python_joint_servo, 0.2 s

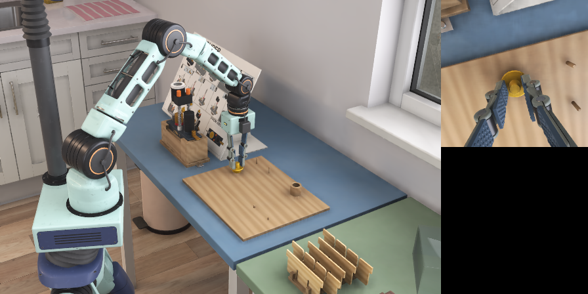R joints -38 42 -2 90 2 48 -79, 470 330 40, 0 1 -100, 91 40 0, 24. Torso joints 409. Base. Camera 188 -1323 1001, 12 87 -48, 99 -13 1
arm.servo_j([-0.665, 0.725, -0.036, 1.572, 0.043, 0.840, -1.377])
arm.gripper.move(0.024)
torso.move(0.409)
base.move(0.000, 0.000, 0.000)

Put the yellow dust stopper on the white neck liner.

arm.servo_j([-0.663, 0.725, -0.034, 1.572, 0.041, 0.840, -1.383])
arm.gripper.move(0.007)
